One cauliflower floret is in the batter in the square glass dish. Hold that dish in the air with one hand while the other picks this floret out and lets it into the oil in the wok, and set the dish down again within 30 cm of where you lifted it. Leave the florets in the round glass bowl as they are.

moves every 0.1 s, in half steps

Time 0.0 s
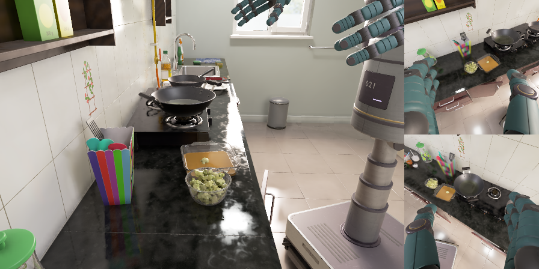C525 R561511606430562464451494587202t500381732i537616735m500616735r463616735e691370641 L587519428419552527538512592202t500620732i537383734m500383734r463383734e713384442

R502496500 L502496500t500499500i500501500m500501500r500501500
R500498498t500506500i500494500m500494500r500494500 L499502506498502500500t500494500i500506500m500506500r500506500
R499502496t500511500i500489500m500489500r500489500 L495508515494502499500t500488500i500512500m500512500r500512500
R496508491500502498500t500511500i500489500m500489500r500489500 L488520526490504498500t500489500i500512500m500512500r500512500
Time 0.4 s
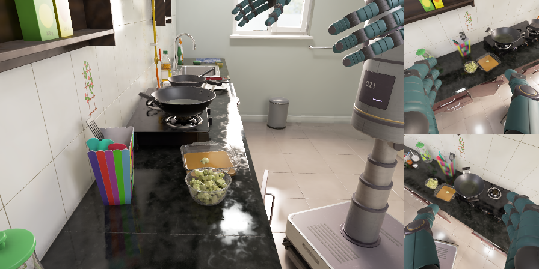C525 R561512605430562464451494587189t500389733i537607735m500607735r463607735e690370641 L586521430419553526539514591189t500610732i537393735m500393735r463393735e712384442

R490510488500504498500t500509499i500489499m500489499r500489499 L482530539486508497500t500491500i500511500m500511500r500511500
R486514481498504498500t500507499i500489499m500489499r500489499 L473542551480512496500t500493500i500511500m500511500r500511500
R481518474498506498500t500506500i500489500m500489500r500489500 L464552562475512495500t500494500i500511500m500511500r500511500
R478524469501506496500t500507500i500488500m500488500r500488500 L461560569471514492500t500494500i500511500m500511500r500511500
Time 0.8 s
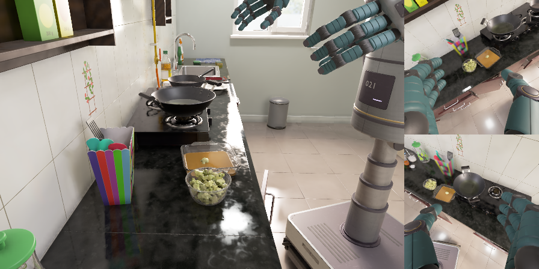C525 R557515601430564466453496588169t500397732i537595734m500595734r463595734e684371642 L580530439422558525546525585169t500602733i537406735m500406735r463406735e705386441

R475528462501506496500t500508500i500487500m500487500r500487500 L460562575469514491500t500493500i500511500m500511500r500511500
R472530457499508496500t500508500i500488500m500488500r500488500 L460562573469514491500t500492499i500511500m500511500r500511500
R473530455499508496500t500509499i500488500m500488500r500488500 L462562574471516492500t500491499i500511500m500511500r500511500
R477526462500506498500t500509499i500488500m500488500r500488500 L471550561475512493500t500491499i500512500m500512500r500512500
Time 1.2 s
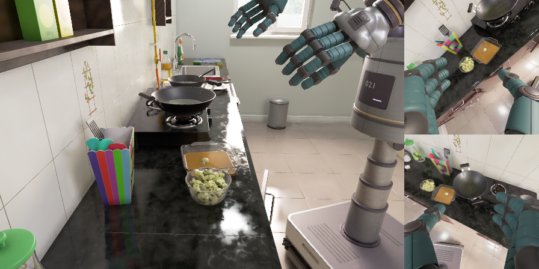C525 R551522592431566470458498591144t500407732i537579734m500579734r463579734e671374643 L571545455429567521558540571146t500593732i537419735m500419735r463419735e690390443

R487514477500504498500t500510500i500488500m500488500r500488500 L483530539485506495500t500490500i500512500m500512500r500512500
R496506489t500511500i500488500m500488500r500488500e472504486 L495514523490504498500t500490500i500512500m500512500r500512500e471508512
R500502490500502500500t500512500i500488500m500488500r500488500e476500480 L499510516492504498500t500489500i500512500m500512500r500512500
R499504487500502500500t500512500i500488500m500488500r500488500e472500476 L497512516494504499500t500489500i500512500m500512500r500512500
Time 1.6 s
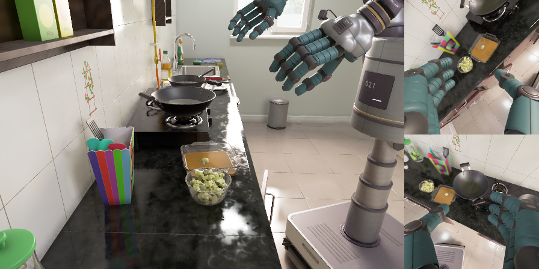C525 R548526588432567472460498592113t500421732i537562734m500562734r463562734e665375640 L568551462431571517562545564116t500580732i537436735m500436735r463436735e682391447

R494506491t500512500i500488500m500488500r500488500e474500470 L490512516494502499500t500488500i500512500m500512500r500512500
R490506490500502500500t500511500i500488500m500488500r500488500e476500468 L488514516492502498500t500489500i500512500m500512500r500512500
R492504490t500512500i500488500m500488500r500488500e478500471 L490512516492504498500t500489500i500512500m500512500r500512500
R496504491502504498500t500512500i500490500m500490500r500490500e478498471 L494512517492504498500t500488500i500512500m500512500r500512500
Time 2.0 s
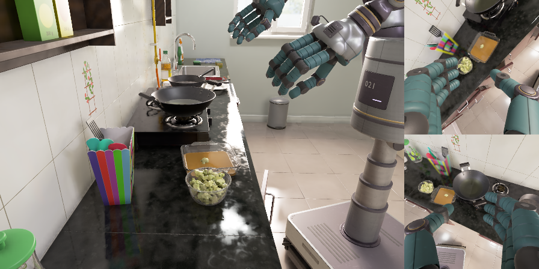C525 R546528586432567472461499592088t500433732i537549735m500549735r463549735e661375634 L566554464432572515564547561091t500569732i537449735m500449735r463449735e676392451

R495506487t500512500i500495500m500495500r500495500e472498459 L491516525490504498500t500488500i500512500m500512500r500512500
R490512481500504498500t500512500i500497500m500497500r500497500e465500445 L483526533486506497500t500488500i500513500m500513500r500513500
R487514477500504498500t500512500e462502437 L477536542485508495500t500488500i500513500m500513500r500513500
R485516476500506498500t500501500e463502435 L474538546480508496500t500488500i500506500m500506500r500506500
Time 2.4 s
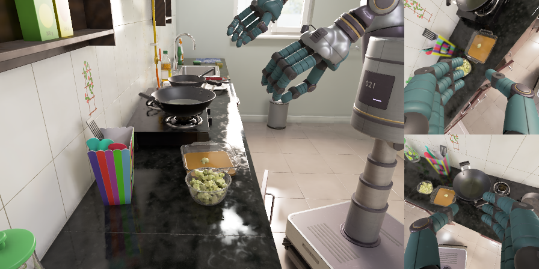C525 R544531582432569474463500593068t500447732i537543734m500543734r463543734e655374625 L562561471435575513568550553061t500555732i537465735m500465735r463465735e666394460

R485514476500506498500t500506498i500496499m500496499r500496499e464504431 L473544551477510495500t500488500i500506500m500506500r500506500
R487516477500506498500t500503500i500499500m500499500r500499500e466506429 L469550561475512495500t500488500
R488514479502504498500t500505500e469508434 L466554566473512494500t500487500
R488512481502504498500t500504501e472508439 L463558570471512494500t500488500
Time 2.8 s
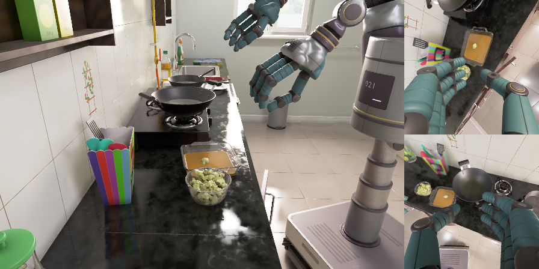C525 R540535577433570477467500594062t500452732i537542734m500542734r463542734e649375612 L554574485439579505575556535039t500538732i537471735m500471735r463471735e648399483

R491508484t500505500i500498500m500498500r500498500e478508450 L463562570471512494500t500494498i500503499m500503499r500503499
R496506489500502500500t500513497i500494499m500494499r500494499e484508462 L463562568470512496500t500498500i500500499m500500499r500500499
R500500492500502500500t500501500i500501500m500501500r500501500e487506473 L465566558474512497500t500498500i500499500m500499500r500499500e445578672
L468570546478508497500e450590657
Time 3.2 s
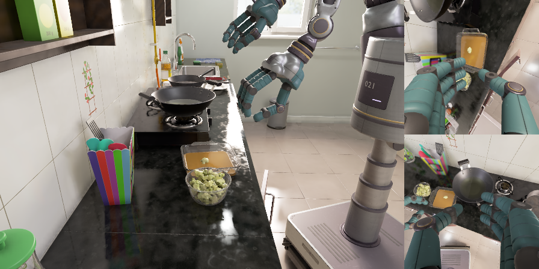C525 R538537575433571478469500595053t500459731i537540734m500540734r463540734e647376605 L546589497443582496581557517034t500534732i537471734m500471734r463471734e635412516

L473572531484506499500e459594628
L480568516490502500500e466592601
L487554503e475578570
L492536498e484558548
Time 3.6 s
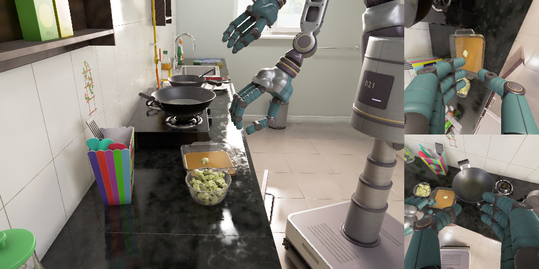C525 R538537575433571478469500595058t500456732i537542734m500542734r463542734e647376605 L542601501444582492581557512034t500533732i537471735m500471735r463471735e628429537

L498520498e490538529
hold
hold
L504498499
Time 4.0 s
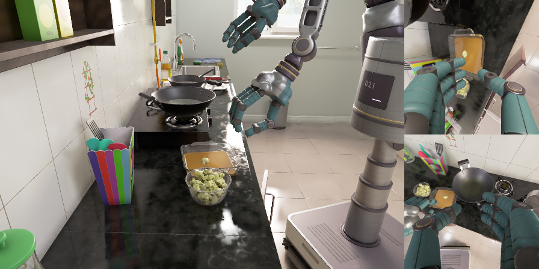C525 R538537575433571478469500595059t500455732i537542734m500542734r463542734e647376605 L541604501443582492581557512034t500532732i537471735m500471735r463471735e627433540

L502498498500502500500
hold
hold
R504496499
hold
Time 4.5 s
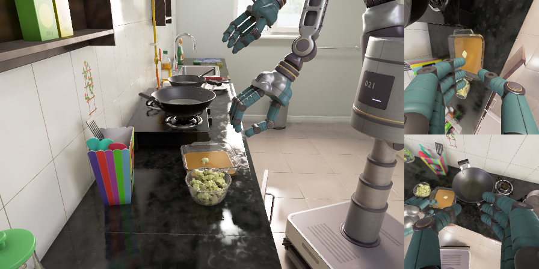C525 R538537574433571478469500595059t500455732i537542734m500542734r463542734e647376605 L541604501443582492581557511034t500532732i537471735m500471735r463471735e627433540

R506494499 L504494499
R507492497 L505492497
L505494497
L504496499
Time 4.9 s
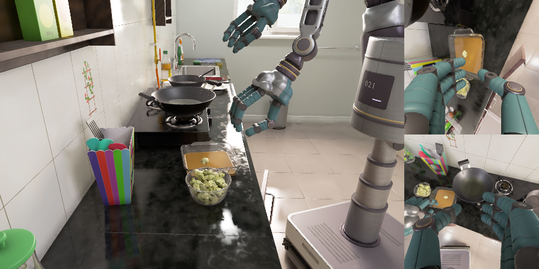C525 R539536574433571478469500595059t500455732i537542734m500542734r463542734e648375605 L541604500443582492581557511034t500532732i537471735m500471735r463471735e627432540

hold
hold
hold
hold
L506498501
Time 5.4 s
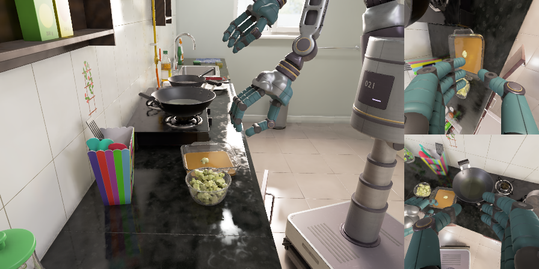C525 R539536574433571478469500595059t500455732i537542734m500542734r463542734e648376605 L541604501443582492581557511034t500532732i537471735m500471735r463471735e627432540

L507500504500502498500
L509502506501502496500e497504495
L511504506501504496500e497504495
L514506509501504494500e495504493
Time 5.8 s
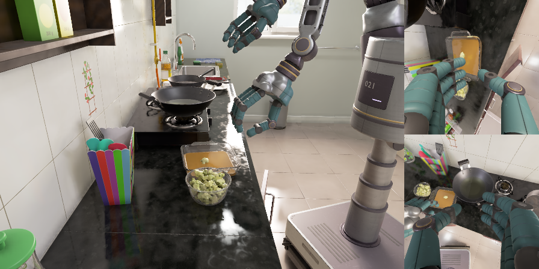C525 R539536574433571478469500595059t500455732i537542734m500542734r463542734e648376605 L543605502445584494583555510034t500532732i537471735m500471735r463471735e627432540

L518506510502504492500e496502491
L518506510502506492500e496502491
L522508511502506492500e496502489
L524510511502506490500e495502487
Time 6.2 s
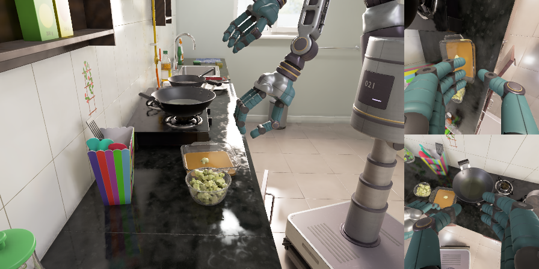C525 R539536574433571478469500595059t500455732i537542734m500542734r463542734e648376605 L546607505450586496586551507034t500532732i537471735m500471735r463471735e627432540

L525510509500508490500e495500485
L527510508500508490500e495500483
L529510506501508488500e495500483
L531508507501508488500e495498483
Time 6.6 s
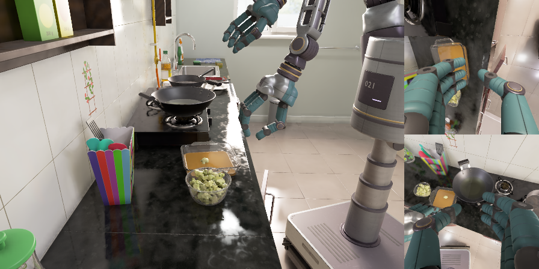C525 R539536574433571478469500595059t500455732i537542734m500542734r463542734e648376605 L553611507457590499590543501034t500532732i537471735m500471735r463471735e627432539

L532508505499510487500e494498478
L533508501497510487500e494498478
L531508496497510487500e494498478
L532506494495508487500e495498476
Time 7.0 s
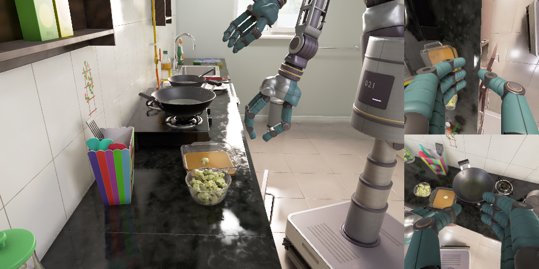C525 R539536574433571478469500595059t500455732i537542734m500542734r463542734e647375605 L559613507466594500594534493034t500532732i537471735m500471735r463471735e627431538

L533506491495508487500e495498474
L531504488494508489500e495498474
L530504482492506488500e494498472
L529504478492504490500e494498472
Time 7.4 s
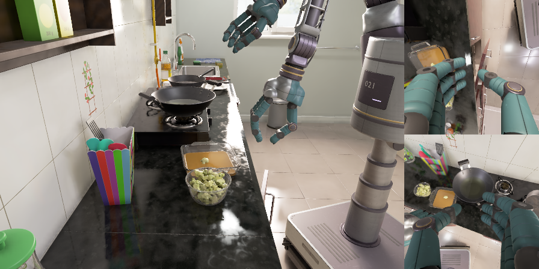C525 R539536574433571478469500595059t500455732i537542734m500542734r463542734e648376605 L565615505474597496596525487034t500532732i537471735m500471735r463471735e627430536

L526504475491502492500e492500472
L525502470491498492500e493502476
L517500469491496494500e494502478
L513500466490494498500e495506487
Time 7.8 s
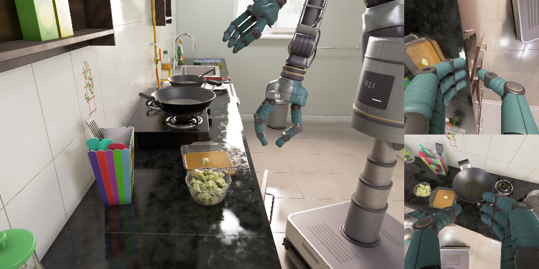C525 R539536574433571478469500595059t500455732i537542734m500542734r463542734e648376605 L569616498479597489597520487034t500532732i537471735m500471735r463471735e626428529

L507498467491492502500e495508495
L500496469491492504500e495508493
L494494472492492507500
L487490475494490509500e496506491
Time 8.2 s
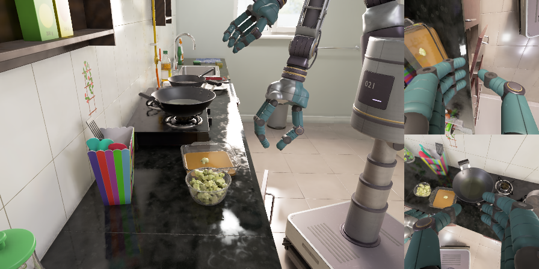C525 R539536574433571478469500595059t500455732i537542734m500542734r463542734e648376605 L568615491476595481597523492034t500532732i537471735m500471735r463471735e626428524

L482488480496490511500e494506489
L476488487497492514500e495506487
L471488492499494514500e495506483
L468486495503494517500e496504481
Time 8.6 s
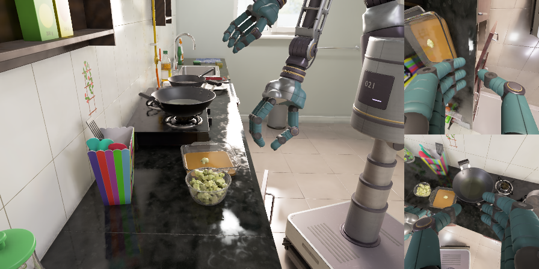C525 R539536574433571478469500595059t500455732i537542734m500542734r463542734e648376605 L561613489468592478595532497034t500532732i537471735m500471735r463471735e625428521

L467484499505494517500e496502481
L466484505505496517500e495502474
L467484509507496516500e495504474
L468484514509496516500e497504477
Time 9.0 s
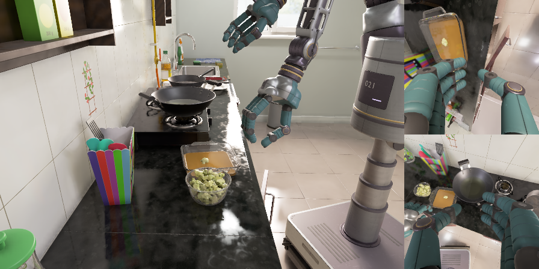C525 R539536574433571478469500595059t500455732i537542734m500542734r463542734e648375605 L553610491458589480590543502034t500532732i537471735m500471735r463471735e625427518

L470484516509498516500e497504477
L472484517509498514500e497504477
L474482519509498514500e497502477
L477484520510500512500e496504479
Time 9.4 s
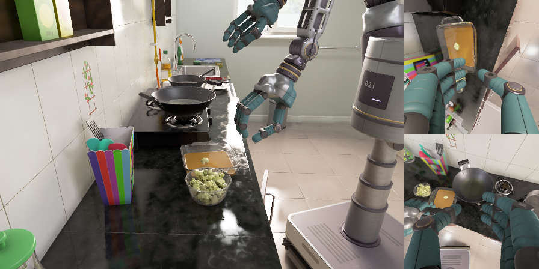C525 R539536574433571478469500595059t500455732i537542734m500542734r463542734e648376605 L546607495450585485585551507034t500532732i537471735m500471735r463471735e625427515

L482486519510500510500e496504481
L485486515509500508500e496506479
L487488514509500508500e497504483
L489490512507500508500e497506487
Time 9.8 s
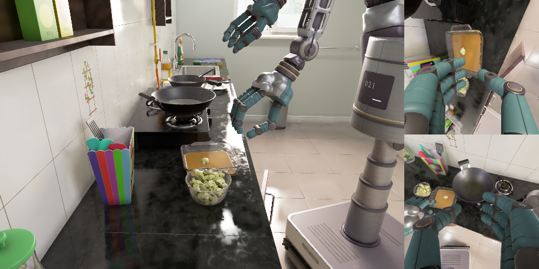C525 R539536574433571478469500595059t500455732i537542734m500542734r463542734e648376605 L543605498446583489583555510034t500532732i537471735m500471735r463471735e625427513

L494492509505502505500e497506487
L496492507503502503500
L500494502503500503500
hold
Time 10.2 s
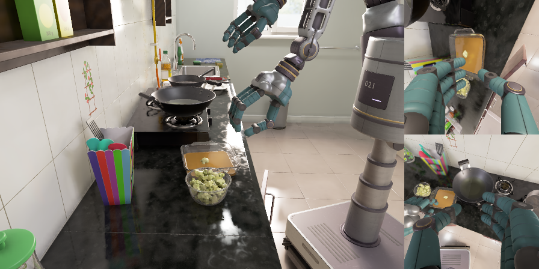C525 R539536574433571478469500595059t500455732i537542734m500542734r463542734e648376605 L541604500443582492581557511034t500532732i537471735m500471735r463471735e625427511

hold
L502496498
hold
L502498498
L500506498
